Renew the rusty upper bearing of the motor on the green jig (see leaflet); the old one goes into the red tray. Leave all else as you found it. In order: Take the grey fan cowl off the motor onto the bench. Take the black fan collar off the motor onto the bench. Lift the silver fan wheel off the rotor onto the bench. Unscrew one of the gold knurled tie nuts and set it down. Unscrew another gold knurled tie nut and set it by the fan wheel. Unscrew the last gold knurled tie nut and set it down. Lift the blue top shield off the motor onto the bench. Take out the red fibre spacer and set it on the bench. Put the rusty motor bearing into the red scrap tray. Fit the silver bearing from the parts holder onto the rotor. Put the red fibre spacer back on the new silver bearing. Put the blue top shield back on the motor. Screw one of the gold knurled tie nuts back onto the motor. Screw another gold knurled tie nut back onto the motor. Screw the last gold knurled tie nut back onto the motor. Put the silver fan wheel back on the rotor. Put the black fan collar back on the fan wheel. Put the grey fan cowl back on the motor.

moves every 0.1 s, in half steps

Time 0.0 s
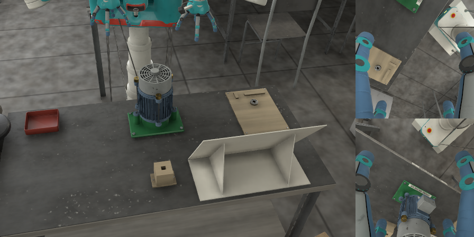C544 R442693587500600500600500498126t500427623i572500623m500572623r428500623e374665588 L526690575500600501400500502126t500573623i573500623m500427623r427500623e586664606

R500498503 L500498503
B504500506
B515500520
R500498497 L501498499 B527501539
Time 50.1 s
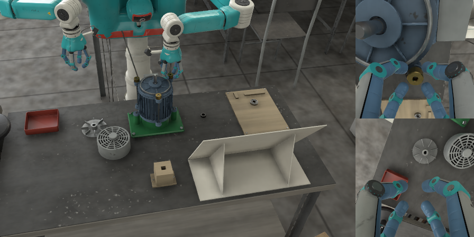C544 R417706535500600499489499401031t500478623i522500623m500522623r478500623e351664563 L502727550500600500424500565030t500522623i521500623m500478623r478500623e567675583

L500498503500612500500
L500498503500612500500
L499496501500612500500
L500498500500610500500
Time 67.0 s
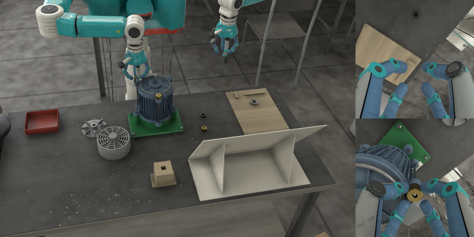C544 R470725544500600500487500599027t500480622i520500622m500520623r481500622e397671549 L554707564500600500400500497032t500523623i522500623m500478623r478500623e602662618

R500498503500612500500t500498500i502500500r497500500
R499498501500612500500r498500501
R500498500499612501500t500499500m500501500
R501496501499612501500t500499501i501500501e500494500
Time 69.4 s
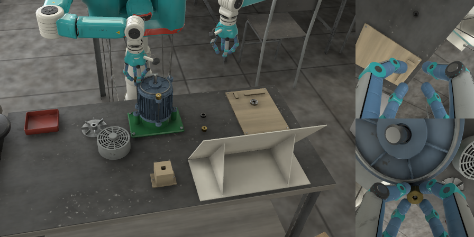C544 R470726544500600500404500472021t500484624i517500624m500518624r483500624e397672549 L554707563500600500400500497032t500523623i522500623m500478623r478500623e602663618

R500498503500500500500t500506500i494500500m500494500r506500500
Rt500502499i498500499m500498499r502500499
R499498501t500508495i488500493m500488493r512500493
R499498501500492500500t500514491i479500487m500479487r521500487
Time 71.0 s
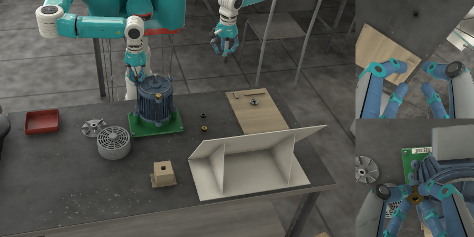C544 R469727544500600500584500446016t500486623i515500623m500516623r486500623e397671549 L554707563500600500400500497032t500523623i522500623m500478623r478500623e602663618

R501496501500388500500
R503496503501388499500
R503496503500388500500
R503496503500388500500e503494500
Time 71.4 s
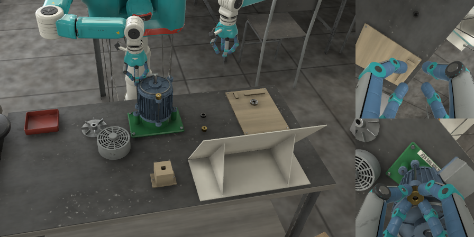C544 R469726544500600500597500526016t500486623i515500623m500516623r486500623e397672549 L554707563500600500400500497032t500523623i522500623m500478623r478500623e602663618

R503496503500388500500
R501496504500388500500
R501496504500388500500
R501496504500388500500
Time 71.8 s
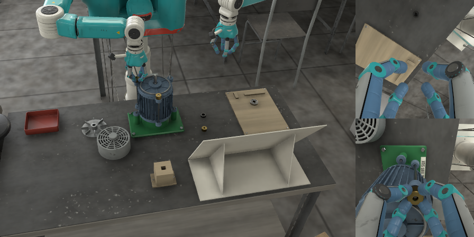C544 R470726544500600500546500589016t500486623i515500623m500516623r486500623e397672549 L554707563500600500400500497032t500523623i522500623m500478623r478500623e602663618

R501496504501388499500
R501496504501388499500
R499496504500388500500e500494500
R499496504500388500500
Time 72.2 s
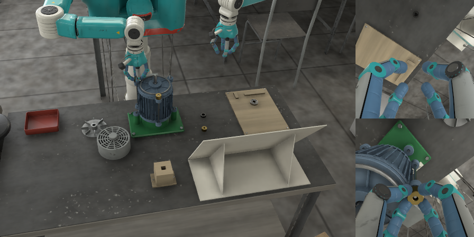C544 R470726544500600500475500597016t500486623i515500623m500516623r486500623e397672549 L554707563500600500400500497032t500523623i522500623m500478623r478500623e602662618

R499496504500390500500 L500498503
R499496504500390500500
R499496504500388500500
R500496503500396500500t500513493i481500489m500481489r519500489
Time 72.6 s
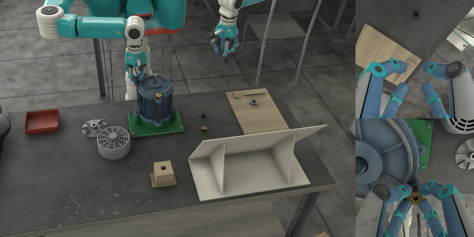C544 R470726544500600500408500539016t500486623i515500623m500516623r486500623e397672549 L554708563500600500400500497032t500523623i522500623m500478623r478500623e602662618

R499494501500436500500t500504498i493500497m500493497r507500497
R499494501500486500500t500499500i501500500m500501500r499500500
R499492501500542500500t500498500i502500500m500502500r498500500e497492500
R499492501500588500500t500497500i503500500m500503500r497500500e497490500
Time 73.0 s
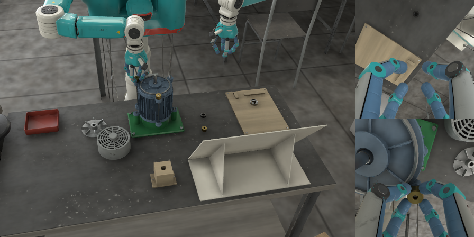C544 R470726544500600500410500543021t500484623i517500623m500518623r483500623e397671549 L554707563500600500400500497032t500523623i522500623m500478623r478500623e602662618

R500494503499608501500t500496500i504500500m500504500r496500500
R500496503499610501500t500495500i504500500m500504500r495500500
R500496503500610500500
R499496501500612500500
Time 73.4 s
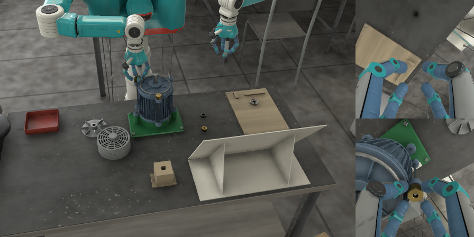C544 R470725544500600500470500595030t500479623i521500623m500522623r479500623e398671549 L554708563500600500400500497032t500523623i522500623m500478623r478500623e602662618

R499498501500612500500e497496500
R500498503500610500500
R500496503500610500500
R499498501500612500500
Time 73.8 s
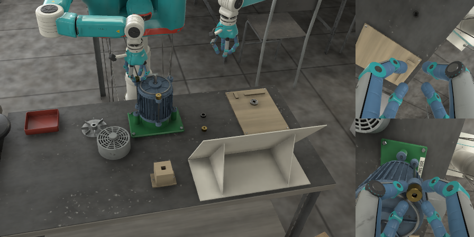C544 R470725544500600500549500587030t500478623i521500623m500522623r478500623e397671549 L554708563500600500400500497032t500523623i522500623m500478623r478500623e602662618

R499498501499612501500
R501498501499610501500e503496500
R501496501500610500500
R499496501500612500500
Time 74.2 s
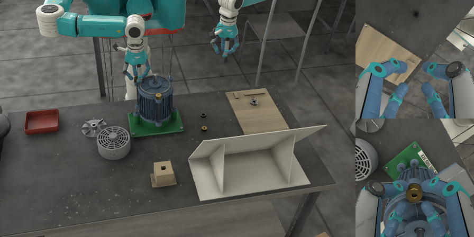C544 R470725544500600500597500523030t500478623i522500623m500522623r478500623e398670549 L554708564500600500400500497032t500523623i522500623m500478623r478500623e602663618

R499498501500612500500
R500498503500610500500e500498500
R500498503500610500500
R499498501500610500500
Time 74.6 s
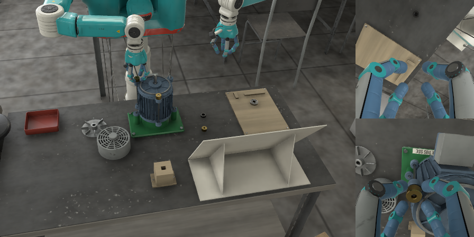C544 R470725544500600500583500444030t500478623i522500623m500522623r478500623e398670549 L554707563500600500400500497032t500523623i522500623m500478623r478500623e602663618

R499498501500612500500
R500496500500612500500e497496500
R501496501499610501500
R500498503499610501500
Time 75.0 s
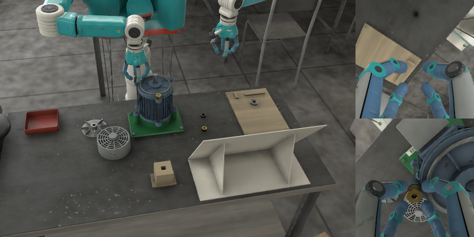C544 R470725544499600500515500401030t500478623i522500623m500522623r478500623e398670549 L554708563500600500400500497032t500523623i522500623m500478623r478500623e602663618

R500498503500612500500
R499498501500612500500
R499496501500610500500e500494500
R499498501497610500500
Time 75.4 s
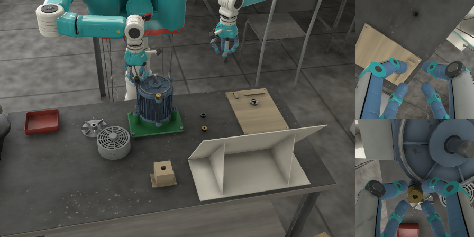C544 R470725544500600501438500422030t500478623i522500623m500522623r478500623e398670549 L554707563500600500400500497032t500523623i522500623m500478623r478500623e602663618

R499498501497612500500
R500500503500604500500t500504500i496500500m500496500r505500500
R501500501500566500500t500505500i495500500m500495500
R501502501500526500500t500505500i495500500m500495500r506500500
